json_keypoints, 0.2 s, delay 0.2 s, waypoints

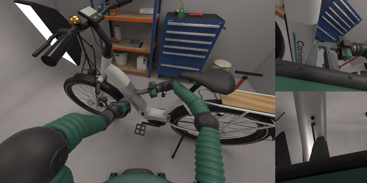R 686 -2 663, 13 89 -43, -98 4 -21, 0. L 587 58 725, 86 -43 -27, -28 -85 44, 18. Base. Head 0 44. Camera 115 -1 1235, 72 0 -70, 0 -100 0
{"right": {"points": [671.4, -109.5, 715.0, 696.3, -2.8, 665.2, 676.7, -2.0, 661.0]}, "left": {"points": [483.5, 109.3, 756.8, 581.7, 41.7, 733.4, 592.6, 74.1, 716.4]}, "base": [0.0, 0.0, 0.000], "head": [0.001, 0.769]}

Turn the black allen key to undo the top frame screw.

{"right": {"points": [688.4, -104.4, 735.4, 731.1, -9.2, 675.3, 711.9, -5.5, 670.9]}, "left": {"points": [483.1, 109.4, 756.8, 581.6, 42.2, 733.2, 592.3, 74.7, 716.3]}, "base": [0.7, 0.3, -0.001], "head": [0.000, 0.769]}
